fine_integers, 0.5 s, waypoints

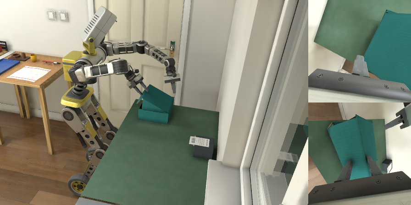R 422 10 159, 67 -1 -74, 74 -2 67, 45. L 627 80 155, 27 -21 -94, -95 -19 -23, 0. Base. Camera 793 -1731 1124, -14 85 -51, 98 19 5
42153,965,15935,18097,17668,6894,4481,62661,7962,15548,-23568,19911,-5435,0,0,0,0

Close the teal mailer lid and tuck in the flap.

42218,955,15879,18094,17666,6906,4480,63164,986,10672,-21992,22014,-4678,0,-4,0,2
